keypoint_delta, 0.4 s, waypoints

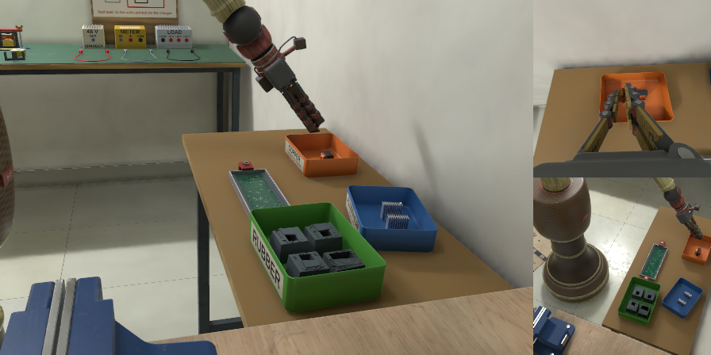R 122 349 1169, 61 78 15, 25 -1 -97, 11. Camera 451, 2 40 92, 100 -4 0

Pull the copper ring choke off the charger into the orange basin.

R515554512503499490498500512
